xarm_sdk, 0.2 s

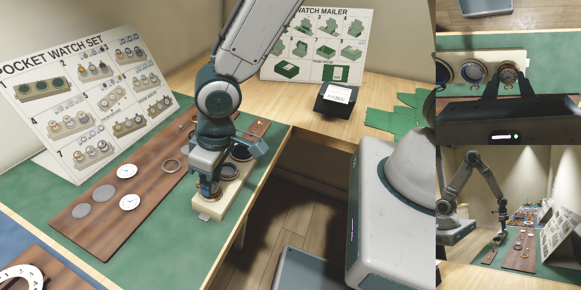R 455 143 63, 5 0 -100, 2 100 0, 36. Base. Camera 301 467 468, 31 -71 -64, -91 -41 2
arm.set_servo_cartesian([454.9, 143.1, 62.7, 179.8, 2.9, 178.9])
arm.set_gripper_position(278)
base.move(0.0, 0.0, 0.0)

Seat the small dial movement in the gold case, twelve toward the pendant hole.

arm.set_servo_cartesian([454.7, 142.1, 59.3, 179.9, 2.9, 179.0])
arm.set_gripper_position(252)
